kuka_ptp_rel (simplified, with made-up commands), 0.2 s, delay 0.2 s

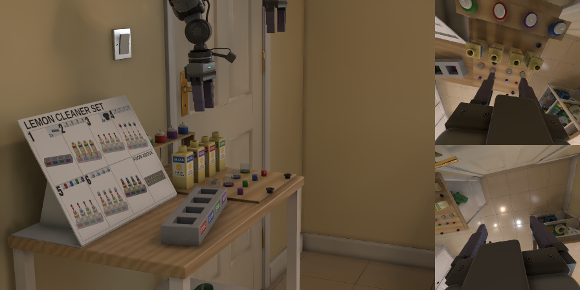R joints -38 111 22 127 -66 3 138, 349 -394 410, 0 0 -100, 0 -100 0, 94. L joints 75 33 -112 105 -64 -17 163, 360 155 218, -6 0 -100, 4 -100 0, 54. Torso joints 759. Base. Camera -477 1834 505, 42 -88 -21, -90 -43 -1

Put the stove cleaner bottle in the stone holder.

R: PTP_REL {A1 0.02, A2 0.01, A3 0.01, A4 -0.06, A5 -0.01, A6 0.02, A7 -0.05}
L: PTP_REL {A1 -2.52, A2 -1.99, A3 -0.55, A4 -3.98, A5 2.74, A6 -1.38, A7 -2.62}
L: GRIP(54.0)
